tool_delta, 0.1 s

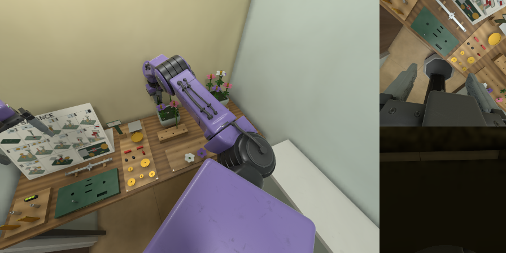R -196 573 652, -4 100 7, 85 0 53, 21. L -443 325 190, 0 100 0, 57 0 82, 94. Base. Head -55 52. Camera 730, 0 79 61, 100 0 0

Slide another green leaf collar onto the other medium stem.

R500500497500500500507 L500500500 B500500500 E501500
